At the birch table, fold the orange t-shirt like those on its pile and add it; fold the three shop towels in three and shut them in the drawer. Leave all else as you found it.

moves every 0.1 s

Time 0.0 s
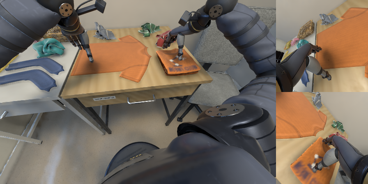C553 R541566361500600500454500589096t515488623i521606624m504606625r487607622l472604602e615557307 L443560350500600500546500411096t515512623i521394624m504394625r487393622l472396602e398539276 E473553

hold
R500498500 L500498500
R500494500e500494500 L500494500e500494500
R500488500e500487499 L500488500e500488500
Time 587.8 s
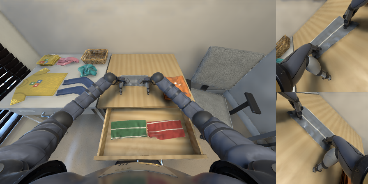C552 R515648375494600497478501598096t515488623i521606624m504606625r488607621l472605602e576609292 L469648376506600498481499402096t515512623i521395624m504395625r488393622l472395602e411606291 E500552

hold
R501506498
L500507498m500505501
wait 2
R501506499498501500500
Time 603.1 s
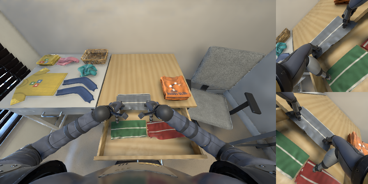C552 R516648321493600497478501598096t515488623i521606624m504606625r488607621l472605602e593621260 L469648320506600498481499402096t515512623i521395624m504394626r488393622l472395602e392614258 E500552

hold
hold
Rm500495500 Lm500504501
hold
Rm500496500
Rm500496501
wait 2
R501499501496499500500t500513502i500489501m500490501r500492500l501495503 L500501501496500500500t500488502i500506501m500508500r500507500l500505503
R501494503t500517502i500484502m500486501r500487500l501491505 L500496504495501500500t500483502i500512501m500512500r500512500l501509505
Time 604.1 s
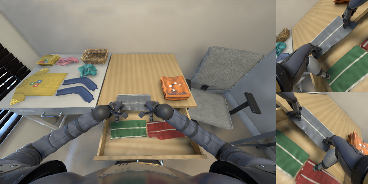C552 R516647321494600495478504597090t515494624i521598625m504600625r488602621l472602604e593621261 L469648320506600496481497402092t515506624i521399625m504398626r488397622l472398604e392614259 E500552

R500494505500500500500i500486500m500488500r500487500l501491504 L500495505499501500500i500514501m500511500r500511500l501509504
R499494504505500501500t500505500i500496500m500496500r500494500l500491504 L501495503504500499500t500496500i500510500m500510500r500511500l501509504
R500498502509500502500t500502500i500498500m500496500r500495500l500499501 L501498501509500498500t500498500i500504500m500505500r500504500l500501501
R500502502512500502500t500506500i500498500m500498500r500492500l500493502 L500502502512500497500i500502500m500504500r500504500l500503501
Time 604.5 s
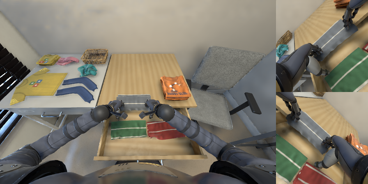C552 R516646323492600504478494597071t515504624i521590626m504591626r488591621l472593608e594621259 L470646322508600504480506402071t515496625i521411626m504410626r488409622l473407608e392613258 E500552

R499505503514500503500t500501500i500498500m500497500r500497500l500498501 L500506503514500497500t500495500m500499500r500504500l500505501
R499507504515500504500t500504500i500498500m500499500 L500507504515500497500t500499500m500502500r500502500l500501501
R500507504515500504500t500498500i500501500m500499500 L500507504516500497500t500496500i500502500
R500506503516500504500i500501500 L500506504516500497500t500501500i500500499
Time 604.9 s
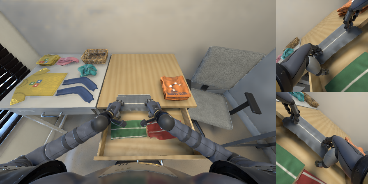C552 R516648326486595527479471593067t515507625i521588625m504589625r488589621l472591609e596622250 L470649325513595527481529406066t515493625i521412626m504411626r488411622l473410609e390614248 E500552

R500507504516500503500 L501506504515500497500t500495500i500502500
R500507505515500503500 L501507505515499497500t500502500i500499500e505506478
R499507506515500504500e496504479 L501507506516499497500
R499507506516500504500e493505477 L500507506516500497500
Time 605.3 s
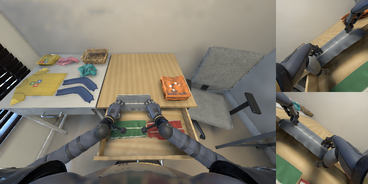C552 R515651329482586548481449584069t515505625i521589625m504589625r488589621l472591608e596623240 L470651328517586549483551416067t515494625i521412626m504412626r488411622l473409608e392617238 E500552

R500507505516501504500e487507474 L500507505516500497500
R500507505515501504500 L500507505516500497500
R500507505515500503500 L500507505515500497500
R499507505514500502500 L500507506514500497500
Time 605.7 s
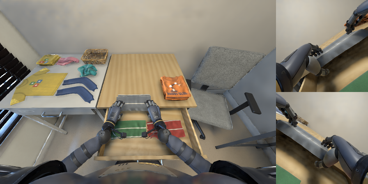C552 R515654332478571566484430570069t515505625i521589625m504589625r488589621l472591608e589627229 L471654331521571567486570430068t515494625i521412626m504412626r488411622l473409608e401622226 E500552

R499507506512500502500 L500506506512500498500
R500506506511500502500 L501506506511500498500
R500504505508500502500 L501504505509500498500
R499502504506500502500 L501502504506500499500
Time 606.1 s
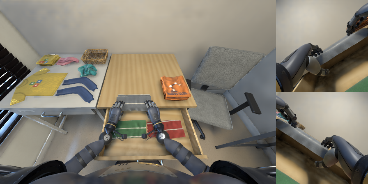C552 R515656334476561576486421559069t515505625i521589625m504589625r488589621l472591608e585628227 L471656334523560577488580441068t515494625i521412626m504412626r488411622l473409608e406625224 E500552

hold
hold
hold
hold
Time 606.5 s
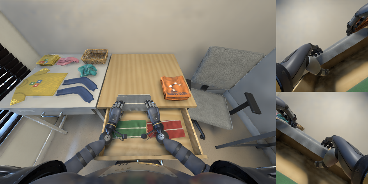C552 R515656335475559577487419558069t515505625i521589625m504589625r488589621l472591608e585628229 L471656334523559577488580442068t515494625i521412626m504412626r488411622l473409608e405625226 E500552

R500496504501500500500t500504500i500496500m500496500r500495500l500496501 L501495505501500499500t500498500i500504500m500504500r500504500l500505501
R500492508502500500500t500511500i500488500m500488500r500488500l500488501 L501491509503500499500t500491500i500511500m500512500r500511500l500513501
R500492508502500500500t500511500i500488500m500488500r500488500l500488500 L501492508t500490500i500512500m500512500r500512500
R500495506t500501500i500499500m500499500r500495500l500495499 L500496506t500491500i500505500m500505500r500505500l500503500
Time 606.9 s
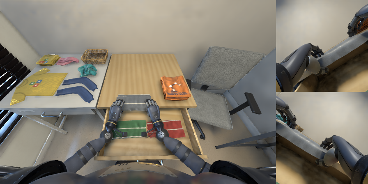C552 R515653337475557578487418556048t515515625i521578626m504578626r488578621l472579609e585628230 L472653337523557579489582444049t515486625i521423626m504423626r488422622l473421610e406625227 E500552

R500497503t500506499i500498499m500499499r500496500l500496500 L500496503t500502500i500501500m500501500r500505500l500503500
R500497500t501513498i500494499m500497499r500496500l500496500 L500497500t500497499i500504499m500503499r500507500l500507500
R500497498t501522497i500488499m500493499 L500497498t501489498i500508499m500506499
R500495497t501521496m500494499r500497500 L499496497t501480496i500511498m500507498
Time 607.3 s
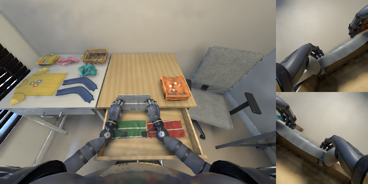C552 R515653337475558578487418556041t515517624i521570625m504575625r488574621l472575609e585628230 L471652337523557579489582444043t515485624i521428625m504427625r488429622l473427610e406625227 E500552

R500494496t501522496i500493499m500494499r500497500l500497500 L499495496t501479497i500510499m500507499r500504500l500503500
R501492497t500502500i500506501m500501501r500502500l500503500 L499494497t500497500i500495501m500497501r500495500l500495500
R502494499 L499495499t499501501
R501496500t498496500 L500496500t498504501
